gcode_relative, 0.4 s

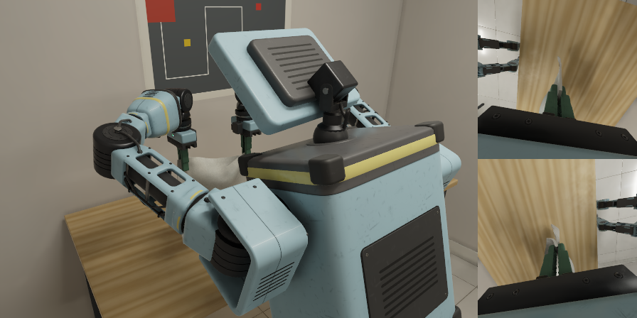R 522 -115 342, -2 0 -100, -100 -1 2, 6. L 526 120 349, -3 -1 -100, 100 0 -3, 3. Base. Camera -377 532 779, 76 -52 -39, -57 -82 -2

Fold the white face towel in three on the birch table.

T1 G91 G1 X-0.7 Y0.1 Z-27.0 A0.0 B0.0 C0.0 S7.1
T2 G91 G1 X-0.7 Y0.0 Z-27.4 A0.0 B0.0 C0.0 S0.0
